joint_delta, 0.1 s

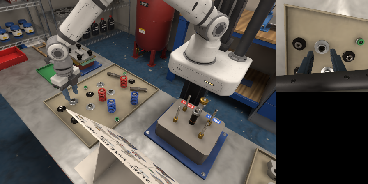R joints 31 55 80 0 45 45, 608 -329 52, 0 0 -100, -97 -24 0, 37. Torso joints 544. Base. Camera 841 207 570, -59 -44 -68, -64 77 6

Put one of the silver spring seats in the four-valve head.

R501521498503479495500
